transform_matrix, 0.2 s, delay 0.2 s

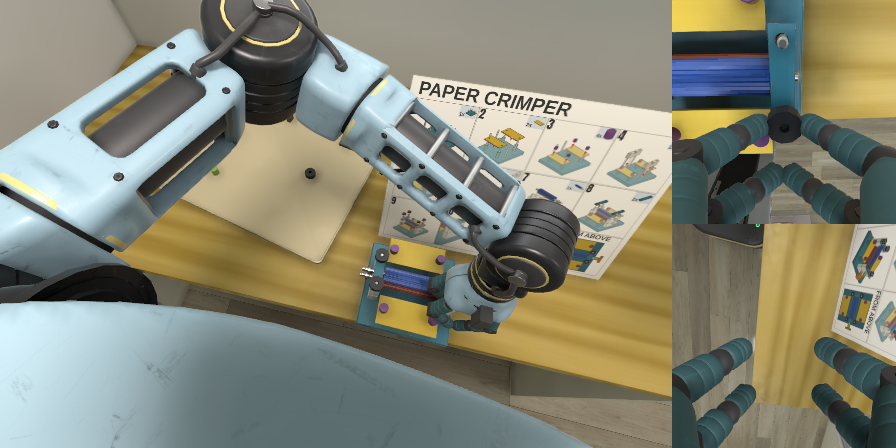R 323 -343 305, 0 0 -100, 97 24 0, 40, tips 19 -28 131, 19 28 131, -19 28 131, -19 -28 132. L 270 -117 98, -8 0 -100, 6 -100 0, 17, tips 19 17 131, 19 -17 130, -19 -7 127, -19 6 127. Base. Head 19 63. Camera 113 17 603, 43 15 -89, 33 -94 0
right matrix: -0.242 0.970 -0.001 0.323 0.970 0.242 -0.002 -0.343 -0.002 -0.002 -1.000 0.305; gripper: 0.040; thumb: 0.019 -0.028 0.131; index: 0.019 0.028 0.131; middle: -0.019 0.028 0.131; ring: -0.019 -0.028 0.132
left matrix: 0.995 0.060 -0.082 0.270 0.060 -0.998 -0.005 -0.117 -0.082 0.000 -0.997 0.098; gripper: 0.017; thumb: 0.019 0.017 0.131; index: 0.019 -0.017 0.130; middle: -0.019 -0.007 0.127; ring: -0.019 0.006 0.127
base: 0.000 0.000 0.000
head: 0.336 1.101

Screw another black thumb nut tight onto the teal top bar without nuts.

right matrix: -0.242 0.970 0.000 0.323 0.970 0.242 -0.002 -0.343 -0.002 -0.001 -1.000 0.305
left matrix: 0.543 -0.838 -0.046 0.278 -0.836 -0.545 0.070 -0.100 -0.084 0.001 -0.997 0.098; gripper: 0.002; thumb: 0.019 0.006 0.127; index: 0.019 -0.002 0.124; middle: -0.019 -0.003 0.125; ring: -0.019 0.002 0.125
